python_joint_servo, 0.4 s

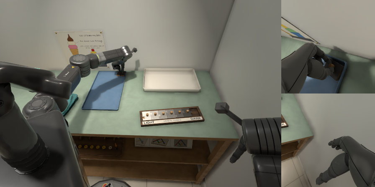R joints 92 48 -58 103 -116 95 -134, 544 -232 236, 0 0 -100, 100 0 0, 96, tips 15 -12 123, 21 106 124, 4 106 125, -13 107 122, -28 104 102. L joints 93 56 -98 49 59 -87 101, 522 649 36, 1 0 -100, 26 -97 0, 2, tips 15 -34 124, 16 -57 126, 6 -44 71, -9 -40 62, -21 -39 56. Torso joints 233. Base. Camera 165 -251 693, 37 63 -69, 85 -53 -3
right.servo_j([1.603, 0.832, -1.016, 1.791, -2.017, 1.658, -2.334])
right.gripper.move(0.096)
right.move_thumb(0.015, -0.012, 0.123)
right.move_index(0.021, 0.106, 0.124)
right.move_middle(0.004, 0.106, 0.125)
right.move_ring(-0.013, 0.107, 0.122)
right.move_little(-0.028, 0.104, 0.102)
left.servo_j([1.618, 0.977, -1.708, 0.847, 1.030, -1.517, 1.765])
left.gripper.move(0.002)
left.move_thumb(0.015, -0.034, 0.124)
left.move_index(0.016, -0.057, 0.126)
left.move_middle(0.006, -0.044, 0.071)
left.move_ring(-0.009, -0.040, 0.062)
left.move_little(-0.021, -0.039, 0.056)
torso.move(0.233)
base.move(0.000, 0.000, 0.000)

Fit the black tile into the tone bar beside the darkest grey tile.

left.servo_j([1.639, 0.982, -1.702, 0.856, 1.023, -1.539, 1.754])
left.gripper.move(0.000)
left.move_thumb(0.016, -0.041, 0.122)
left.move_index(0.017, -0.051, 0.124)
left.move_middle(0.006, -0.044, 0.066)
left.move_ring(-0.010, -0.041, 0.059)
left.move_little(-0.021, -0.040, 0.054)
